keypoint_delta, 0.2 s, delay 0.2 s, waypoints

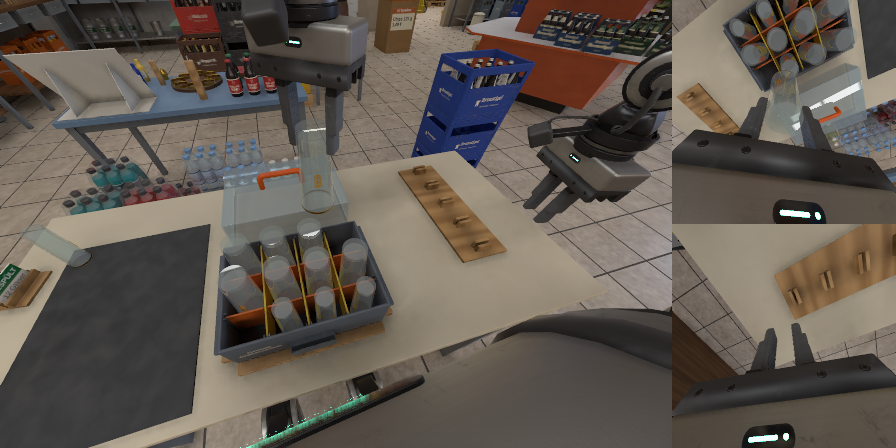R 359 290 273, 0 100 0, -4 0 100, 22. L -30 158 279, -1 100 0, -91 -1 42, 46. Base. Head -19 50. Camera 461, 0 77 64, 100 0 0

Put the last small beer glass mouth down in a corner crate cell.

R501500499499499501499499501 L546575498510499497490499506 B500500500
